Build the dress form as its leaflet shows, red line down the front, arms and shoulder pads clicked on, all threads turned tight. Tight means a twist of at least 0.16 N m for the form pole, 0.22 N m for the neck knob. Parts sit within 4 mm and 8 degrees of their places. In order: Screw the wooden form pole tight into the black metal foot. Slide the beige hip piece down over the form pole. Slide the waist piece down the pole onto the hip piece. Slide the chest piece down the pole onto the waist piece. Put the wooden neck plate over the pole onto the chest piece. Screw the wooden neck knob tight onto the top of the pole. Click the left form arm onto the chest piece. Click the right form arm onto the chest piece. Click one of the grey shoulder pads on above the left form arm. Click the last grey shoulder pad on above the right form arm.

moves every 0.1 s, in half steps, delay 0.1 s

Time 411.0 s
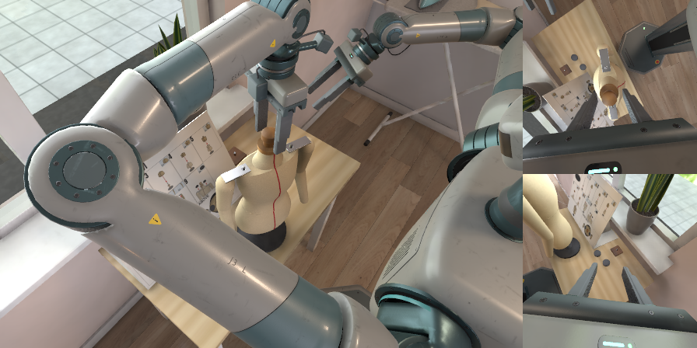C554 R545670442435574483475500597059e673615450 L512632368500600500553500415060e463574299

L500498496500500500460
L500498496500500500467
hold
hold
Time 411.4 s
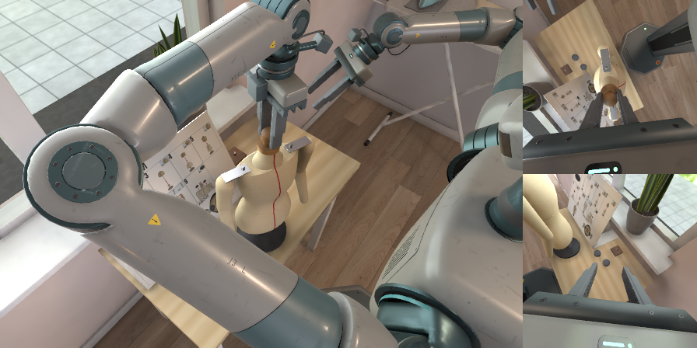C554 R545670442435574483475500597059e673615450 L512633368500600500554500416031e463574299

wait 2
L500494496e504492500
L500490496
L500486496
L500482496
L500478496
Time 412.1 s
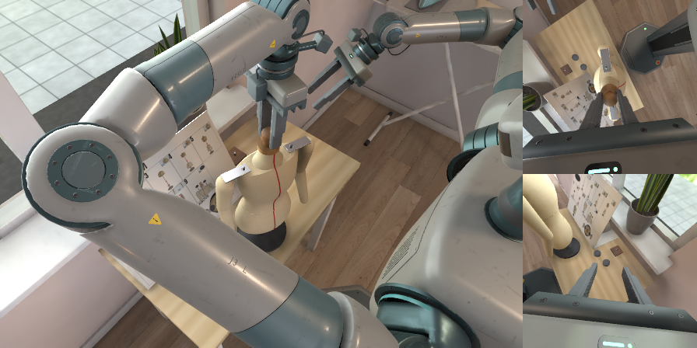C554 R545670442435574483475500597059e673615450 L512633368500600500554500416031e463573299

L500474496
hold
hold
L504476496
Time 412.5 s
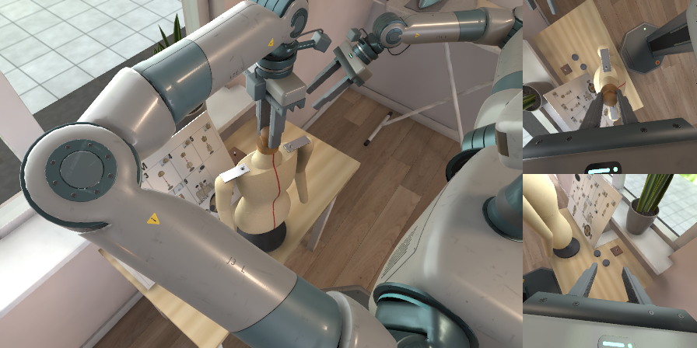C554 R544670442435574483475500597059e673615450 L512632368501600500554500416031e463573299

L504478496
hold
hold
hold
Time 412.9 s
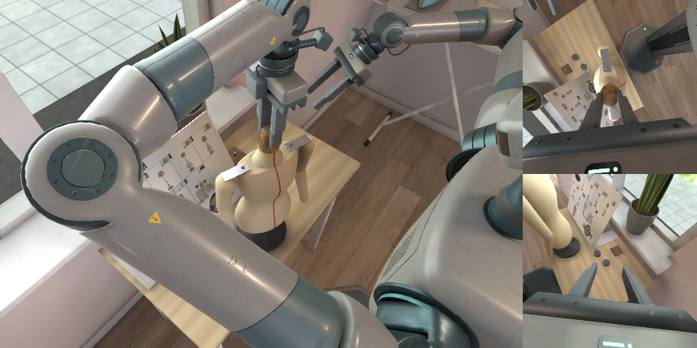C554 R544670442435574483475500597059e674615450 L512631368500600500554500416031e463573299

hold
L502482494500494502500
L502482494500488502500
L502480496500482500500
L502480496500478500500
